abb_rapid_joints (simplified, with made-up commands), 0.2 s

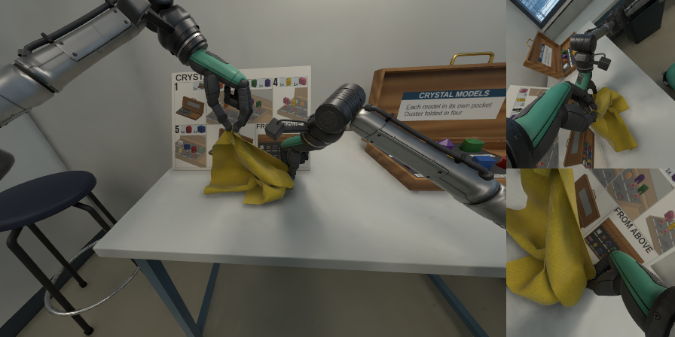R joints 101 28 -57 93 55 -83 32, 676 -40 16, 4 1 -100, 92 38 4, 0, tips 15 43 125, 27 48 125, 6 46 124, -10 41 58, -21 41 52. L joints 132 28 -73 61 118 -93 -43, 635 93 166, 0 2 -100, -7 100 2, 0, tips 16 -42 122, 23 -58 124, 6 -56 124, -10 -43 56, -22 -42 51. Torso joints 44. Base. Head 6 5. Camera 293 10 266, 85 10 -51, 9 -99 -5
T_ROB_R: MoveAbsJ [101.4,27.7,-57.3,93.0,55.0,-83.2,32.3], v10, fine, tool0;
T_ROB_R: g_MoveTo 0.0;
T_ROB_R: Set_thumb [15.2,43.1,124.8];
T_ROB_R: Set_index [26.7,47.7,124.9];
T_ROB_R: Set_middle [6.1,46.4,124.3];
T_ROB_R: Set_ring [-9.5,40.8,57.6];
T_ROB_R: Set_little [-21.4,40.8,52.0];
T_ROB_L: MoveAbsJ [132.0,28.4,-72.8,60.9,118.2,-93.4,-43.2], v10, fine, tool0;
T_ROB_L: g_MoveTo 0.0;
T_ROB_L: Set_thumb [15.8,-42.5,122.1];
T_ROB_L: Set_index [23.1,-57.9,124.1];
T_ROB_L: Set_middle [5.7,-56.0,124.0];
T_ROB_L: Set_ring [-10.2,-42.9,55.8];
T_ROB_L: Set_little [-21.7,-41.5,50.9];
Set_torso [43.7];
Set_base [0.0,0.0,0.0];
Set_head [6.0,4.9];

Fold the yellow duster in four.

T_ROB_R: MoveAbsJ [101.5,27.6,-57.2,92.8,55.1,-83.3,32.2], v10, fine, tool0;
T_ROB_R: Set_thumb [18.1,70.7,112.2];
T_ROB_R: Set_index [20.0,36.1,120.0];
T_ROB_R: Set_middle [4.6,36.1,118.0];
T_ROB_R: Set_ring [-10.5,41.7,56.7];
T_ROB_R: Set_little [-21.2,41.0,51.6];
T_ROB_L: MoveAbsJ [132.0,28.4,-72.8,60.8,118.2,-93.5,-43.3], v10, fine, tool0;
T_ROB_L: Set_thumb [16.9,-53.4,117.8];
T_ROB_L: Set_index [22.2,-52.2,122.1];
T_ROB_L: Set_middle [5.3,-50.6,121.7];
T_ROB_L: Set_ring [-10.4,-43.1,55.3];
T_ROB_L: Set_little [-21.2,-41.5,51.0];
Set_base [0.0,-0.1,0.0];
